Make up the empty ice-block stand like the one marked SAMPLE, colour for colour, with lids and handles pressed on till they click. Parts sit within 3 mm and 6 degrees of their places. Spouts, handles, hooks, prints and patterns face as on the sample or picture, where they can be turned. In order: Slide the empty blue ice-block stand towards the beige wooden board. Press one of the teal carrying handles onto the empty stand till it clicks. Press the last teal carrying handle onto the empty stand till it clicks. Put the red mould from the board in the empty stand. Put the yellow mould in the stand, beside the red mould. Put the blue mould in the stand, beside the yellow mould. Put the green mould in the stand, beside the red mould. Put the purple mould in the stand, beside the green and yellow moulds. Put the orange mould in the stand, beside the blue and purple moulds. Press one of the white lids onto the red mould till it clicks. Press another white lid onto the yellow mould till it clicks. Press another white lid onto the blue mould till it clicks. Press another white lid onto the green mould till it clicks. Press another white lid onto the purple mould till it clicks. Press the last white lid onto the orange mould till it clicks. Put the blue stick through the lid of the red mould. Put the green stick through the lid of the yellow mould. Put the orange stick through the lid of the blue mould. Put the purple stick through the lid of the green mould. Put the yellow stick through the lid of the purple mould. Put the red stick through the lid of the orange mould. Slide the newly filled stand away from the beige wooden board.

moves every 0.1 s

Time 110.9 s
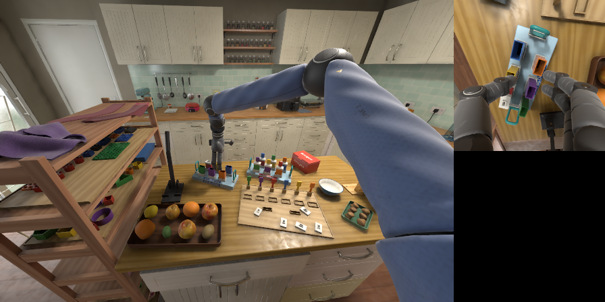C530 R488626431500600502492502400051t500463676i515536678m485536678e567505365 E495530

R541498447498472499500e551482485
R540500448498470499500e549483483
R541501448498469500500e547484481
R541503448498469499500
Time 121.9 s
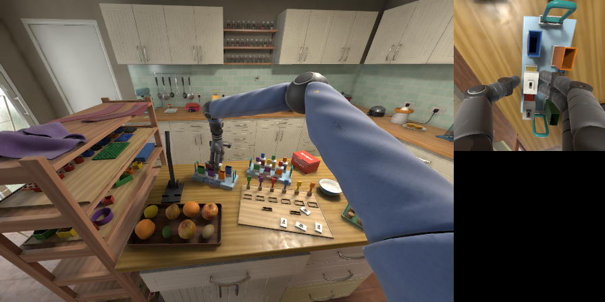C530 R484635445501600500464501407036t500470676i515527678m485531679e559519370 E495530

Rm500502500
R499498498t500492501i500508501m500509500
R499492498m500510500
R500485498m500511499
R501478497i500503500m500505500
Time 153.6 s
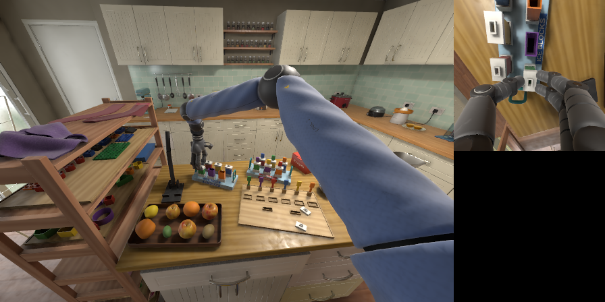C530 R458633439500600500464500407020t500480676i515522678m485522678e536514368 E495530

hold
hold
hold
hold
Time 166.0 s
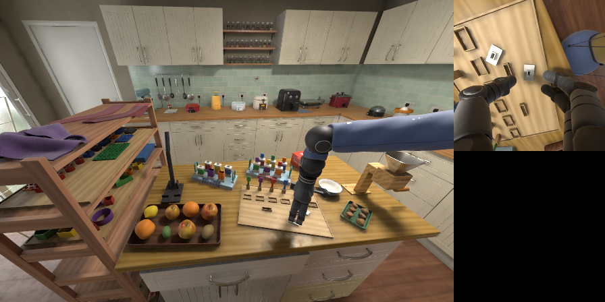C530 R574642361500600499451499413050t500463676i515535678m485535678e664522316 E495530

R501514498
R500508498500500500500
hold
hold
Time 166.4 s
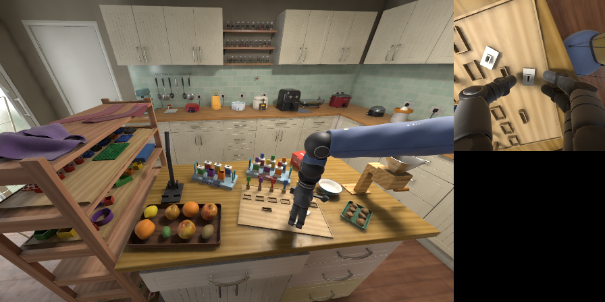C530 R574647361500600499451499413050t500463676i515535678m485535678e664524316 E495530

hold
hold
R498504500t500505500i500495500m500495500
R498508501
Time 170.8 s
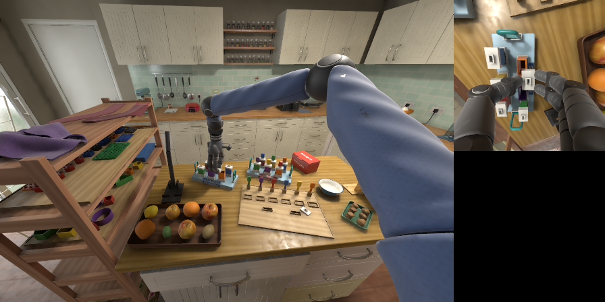C530 R481627426500600498459498409022t500476676i515519678m485521678e567509366 E495530

R473501519
R484502511
R494501504
hold
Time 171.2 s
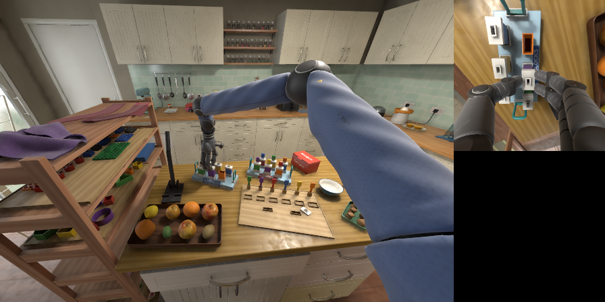C530 R474628432500600498459498409022t500476676i515519678m485521678e557512368 E495530

hold
R499499499501499500500
hold
hold
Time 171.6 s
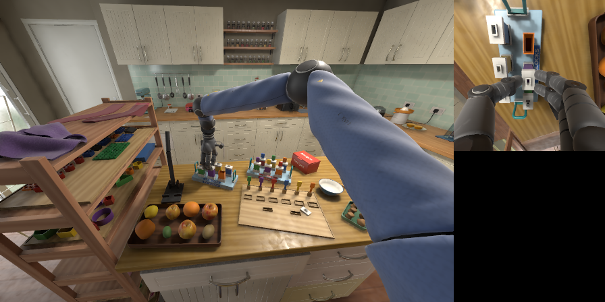C530 R473628432500600499460499408022t500476676i515519678m485521678e557512368 E495530

hold
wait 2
R501498499
hold
R500499498
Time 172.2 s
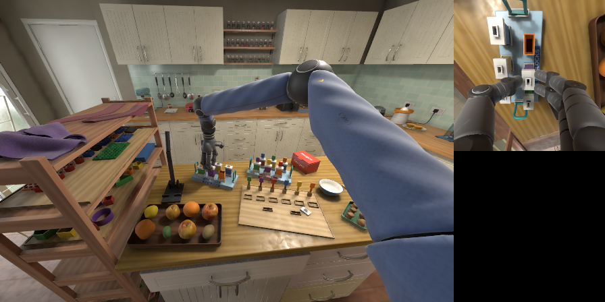C530 R474628432500600499460499408022t500476676i515519678m485521678e558512368 E495530

hold
hold
R499499499
R498501499501500499500
R498503499502500499500
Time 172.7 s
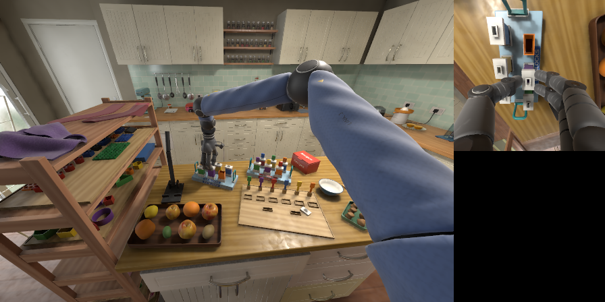C530 R474629432500600500460500408022t500476676i515519678m485521678e557512368 E495530

R499504499
R500504499
R499505498
R499505498
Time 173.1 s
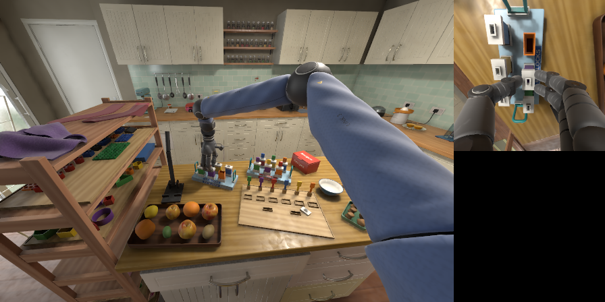C530 R474631432501600501460501408022t500476676i515519678m485521678e557513368 E495530

R499504499
R499498499
R500498499i500497499m500496498
hold
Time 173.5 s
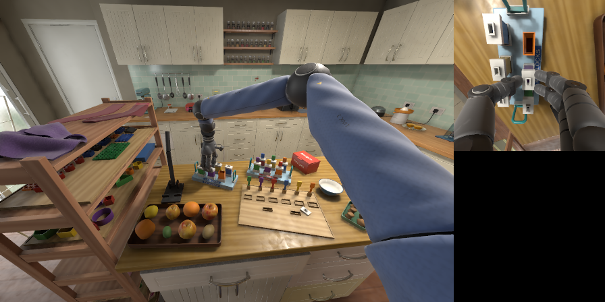C530 R474632432501600501460501408022t500476676i515519678m485521678e557514368 E495530

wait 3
Rt500506498i500495499m500496499
Rt500514495i500489497m500489497
R500500499t500524490i500481493m500482493
Rt500529487i500477491m500478491
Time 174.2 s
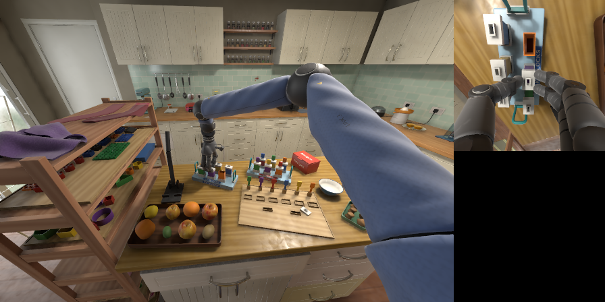C530 R474632432501600501460501408018t500478676i515518678m485519677e558513368 E495530

R499501499
R499503498t500524489i500479491m500480492
R499504498t500520492i500482493m500483494
R500506499t500517493i500485494m500486495
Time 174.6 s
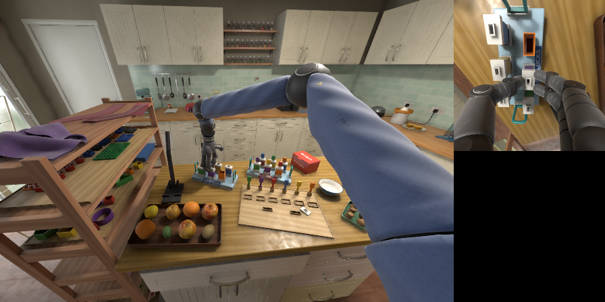C530 R474631433501600501460501408017t500479675i515518678m485519677e558514369 E495530

R500508499t500513495i500488495m500489496
R500510499t500509497i500490497m500491497
R499512498t500506499i500493498m500495499
R499513498t500502500i500496499m500498500
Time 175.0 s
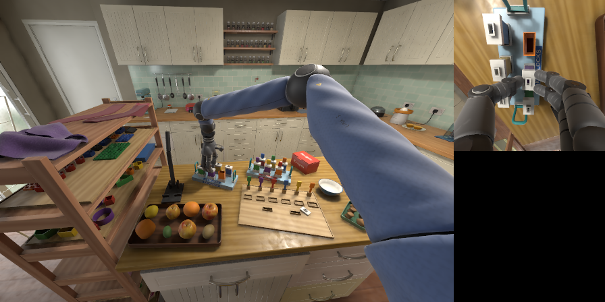C530 R474632433501600502460502409019t500478675i515519678m485520677e557514369 E495530

R500514499
R500514499t500504499m500497499
Rt500507498i500494498m500496499
Ri500493498m500495499
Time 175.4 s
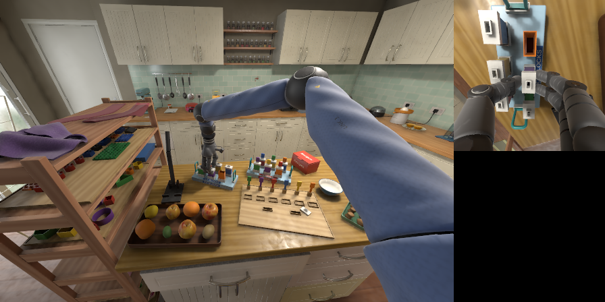C530 R474635433501600501460501408022t500476676i515519678m485521677e557516369 E495530

Rt500508498i500492498m500494499
R499505498
Rt500509497i500491498m500493498
Rt500509498i500492498
Rt500504499i500497499m500497499
R500504498t500499500i500501500m500501500
Rt500498500i500502500m500502500
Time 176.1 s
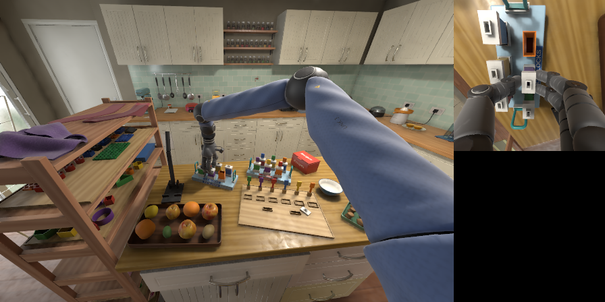C530 R474635433501600501460501408022t500476676i515520678m485521677e557516369 E495530

R499503498t500497500i500503500m500503500
Rt500496500i500504500m500504500
Ri500505500m500505500
R499497498i500506500
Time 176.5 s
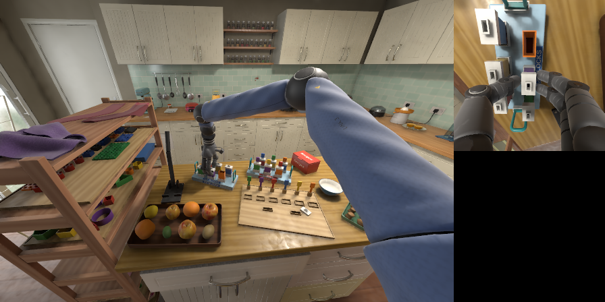C530 R474636432501600501460501408031t500472676i515524678m485525678e558516369 E495530

hold
hold
hold
hold
R498500499
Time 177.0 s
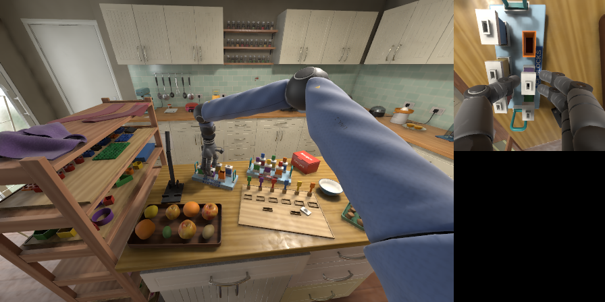C530 R474636432501600501460501408035t500471676i515528678m485527678e558516369 E495530

Rm500501500
R498499499
hold
hold
R499493499t500492500i500507500m500507500
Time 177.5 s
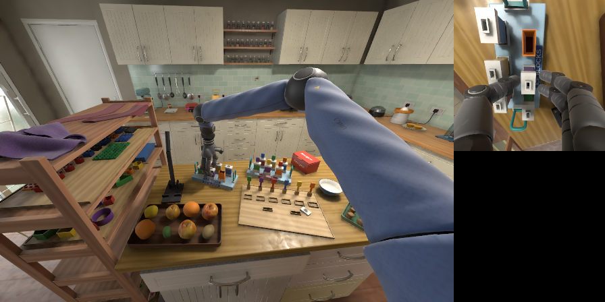C530 R474636432501600501460501408035t500471676i515528678m485528678e557516369 E495530

R500486499
R503480497
R509479493500499500500i500503500
R523483487500497500500
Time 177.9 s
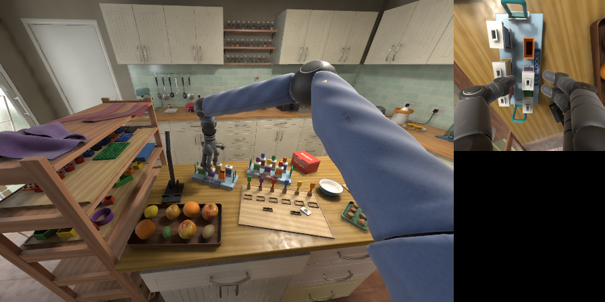C530 R477628431500600501461501408050t500463676i515535678m485535678e560512368 E495530

R537489480500494500500e538486492
R548493475499491500500
R554494472499489500500
R555496471499488500500
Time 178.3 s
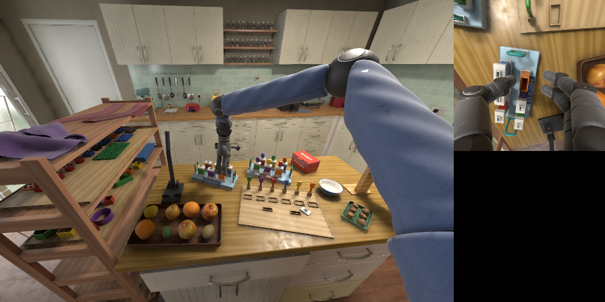C530 R497626420500600502474502404050t500463676i515535678m485535678e581506363 E495530

R555497471499487499500
R554498471499486499500e551493481
R554498471499485500500e551493478
R555498470499484500500e551495476
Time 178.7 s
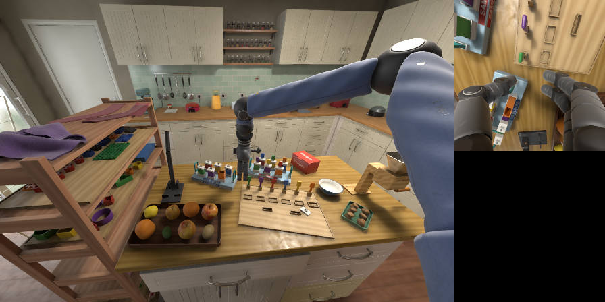C530 R521626409500600502495502400050t500463676i515535678m485535678e604502354 E495530

R556499470499484499500e551498474
R555499471499484499500e549499472
R555499471499484499500e549501470
R554499471499484499500e549503468
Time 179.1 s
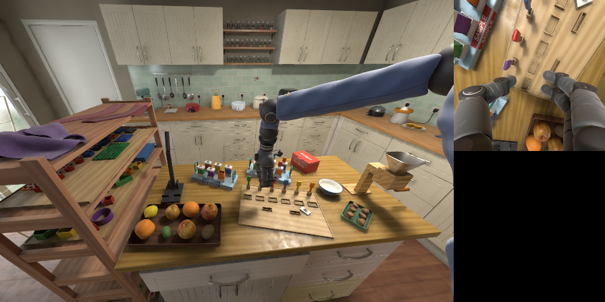C530 R545626397500600502519501402050t500463676i515535678m485535678e626501341 E495530

R555501471499484499500e548505466
R555503472499485499500e548508464
R554504471500486500500e547511462
R554507471500486500500
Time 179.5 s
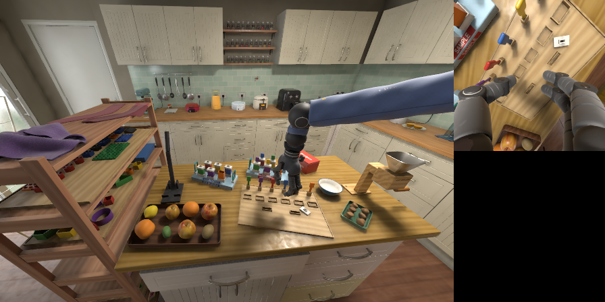C530 R568628385499600502540502408050t500463676i515535678m485535678e647504325 E495530

R553510472499487499500
R552516473499490499500
R548522474500492499500
R538528479500494499500e532536473
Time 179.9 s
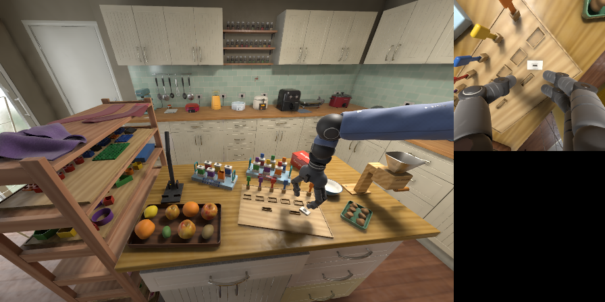C530 R589636375499600502553502415050t500463676i515535678m485535678e666514309 E495530

R526530485499496499500e521535485
R513525492499498499500e511525495
R504516497500499499500e506518499
R499507498e504512500
